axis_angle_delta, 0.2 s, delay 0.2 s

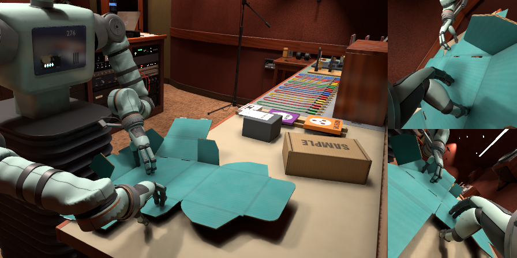R 550 -175 846, 3 44 -90, -1 90 44, 39, tips 13 13 105, 18 66 105, 3 65 105. L 398 -8 836, 17 0 -99, -89 42 -15, 61, tips 12 -3 105, 18 -77 106, 4 -76 105. Base. Camera 910 -662 1278, -44 82 -36, 87 49 4

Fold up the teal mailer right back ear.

right position: 0.1 2.4 0.6; rotation: 0.42 -0.91 0.01 1.6; gripper: 4.0; thumb: 0.0 0.1 0.0; index: 0.0 -0.1 0.0; middle: 0.0 0.0 0.0
left position: 0.2 0.1 -0.6; rotation: -0.06 1.00 -0.07 4.0; gripper: 6.3; thumb: 0.2 0.2 0.0; index: 0.0 0.0 0.0; middle: -0.1 0.0 0.1
base: 0.0 0.0 0.0
